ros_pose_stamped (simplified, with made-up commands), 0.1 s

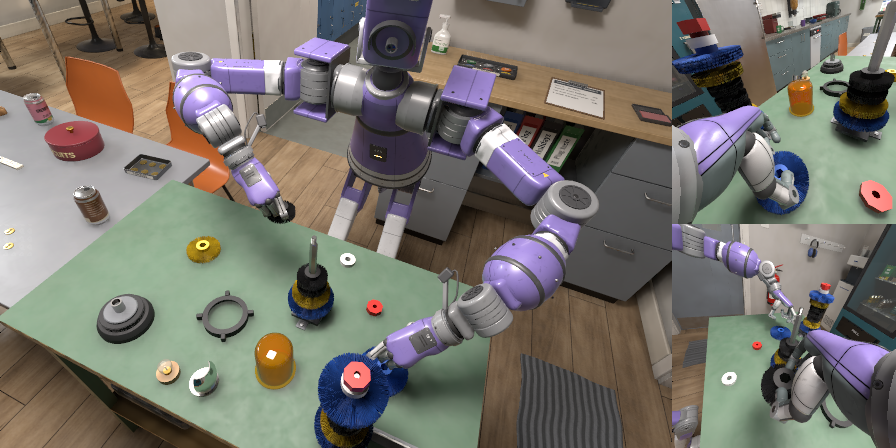R 407 -119 201, -30 24 -92, 65 76 -1, 18, tips 17 24 107, 17 68 108, 6 45 63, -10 43 56. L 557 202 83, -22 -32 -92, -83 56 0, 30, tips 15 -16 107, 16 -78 107, 6 -43 74, -10 -40 66. Base. Camera 948 197 776, -68 -23 -70, -39 92 8
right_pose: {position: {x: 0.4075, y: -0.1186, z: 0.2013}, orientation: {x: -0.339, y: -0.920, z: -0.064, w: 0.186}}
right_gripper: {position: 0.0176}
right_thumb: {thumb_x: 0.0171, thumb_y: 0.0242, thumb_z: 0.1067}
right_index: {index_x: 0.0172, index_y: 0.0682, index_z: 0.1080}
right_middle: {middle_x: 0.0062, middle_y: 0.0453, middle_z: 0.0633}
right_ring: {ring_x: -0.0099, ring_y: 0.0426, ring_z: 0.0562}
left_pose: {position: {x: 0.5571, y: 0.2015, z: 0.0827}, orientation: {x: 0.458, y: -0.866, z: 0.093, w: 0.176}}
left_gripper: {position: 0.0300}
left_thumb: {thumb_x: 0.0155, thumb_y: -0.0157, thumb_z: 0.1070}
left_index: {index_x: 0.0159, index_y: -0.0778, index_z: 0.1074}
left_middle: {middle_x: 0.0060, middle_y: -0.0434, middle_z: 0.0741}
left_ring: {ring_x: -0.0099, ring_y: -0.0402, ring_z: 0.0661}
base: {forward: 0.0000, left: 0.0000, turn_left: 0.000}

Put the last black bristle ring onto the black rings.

right_pose: {position: {x: 0.4283, y: -0.0908, z: 0.2414}, orientation: {x: -0.381, y: -0.903, z: -0.077, w: 0.181}}
right_gripper: {position: 0.0026}
right_thumb: {thumb_x: 0.0171, thumb_y: 0.0287, thumb_z: 0.1047}
right_index: {index_x: 0.0182, index_y: 0.0617, index_z: 0.1055}
right_middle: {middle_x: 0.0062, middle_y: 0.0453, middle_z: 0.0634}
right_ring: {ring_x: -0.0099, ring_y: 0.0423, ring_z: 0.0560}
left_pose: {position: {x: 0.5673, y: 0.2324, z: 0.0616}, orientation: {x: 0.481, y: -0.854, z: 0.097, w: 0.172}}
left_thumb: {thumb_x: 0.0156, thumb_y: -0.0157, thumb_z: 0.1069}
left_index: {index_x: 0.0157, index_y: -0.0777, index_z: 0.1073}
left_middle: {middle_x: 0.0060, middle_y: -0.0435, middle_z: 0.0742}
left_ring: {ring_x: -0.0099, ring_y: -0.0402, ring_z: 0.0662}
base: {forward: -0.0001, left: -0.0002, turn_left: 0.000}
